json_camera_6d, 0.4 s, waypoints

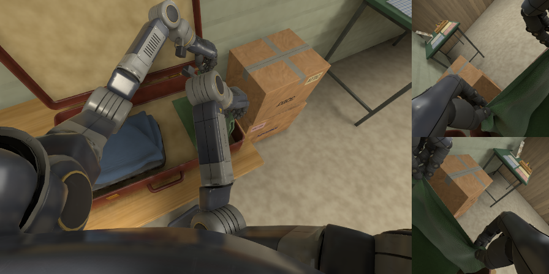R 74 -84 639, -1 46 89, 75 -58 31, 3, tips 8 37 124, 18 52 126, 4 57 125, -13 50 122, -27 50 110. L 1 -245 715, 0 45 89, -98 17 -8, 0, tips 21 -41 124, 21 -57 127, 5 -50 124, -13 -47 122, -27 -49 109. Base. Head 11 63. Camera 1497, 0 -45 -89
{"right": {"position": [0.074, -0.084, 0.639], "rotation": [-0.657, -0.672, 0.343, 0.754, -0.581, 0.306], "gripper": 0.003, "thumb": [0.008, 0.037, 0.124], "index": [0.018, 0.052, 0.126], "middle": [0.004, 0.057, 0.125], "ring": [-0.013, 0.050, 0.122], "little": [-0.027, 0.050, 0.110]}, "left": {"position": [0.001, -0.245, 0.715], "rotation": [0.187, 0.878, -0.441, -0.982, 0.169, -0.080], "gripper": 0.000, "thumb": [0.021, -0.041, 0.124], "index": [0.021, -0.057, 0.127], "middle": [0.005, -0.050, 0.124], "ring": [-0.013, -0.047, 0.122], "little": [-0.027, -0.049, 0.109]}, "base": [0.000, 0.000, 0.000], "head": [0.201, 1.099]}

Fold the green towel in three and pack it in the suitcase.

{"right": {"position": [0.074, -0.083, 0.641], "rotation": [-0.650, -0.676, 0.347, 0.760, -0.575, 0.303], "gripper": 0.000, "thumb": [0.019, 0.068, 0.110], "index": [0.020, 0.035, 0.118], "middle": [0.004, 0.049, 0.121], "ring": [-0.012, 0.045, 0.119], "little": [-0.027, 0.050, 0.110]}, "left": {"position": [0.001, -0.244, 0.717], "rotation": [0.187, 0.878, -0.440, -0.982, 0.169, -0.080], "gripper": 0.000, "thumb": [0.018, -0.067, 0.110], "index": [0.019, -0.032, 0.117], "middle": [0.005, -0.045, 0.121], "ring": [-0.013, -0.048, 0.122], "little": [-0.027, -0.050, 0.109]}, "base": [0.000, 0.000, 0.000], "head": [0.199, 1.098]}
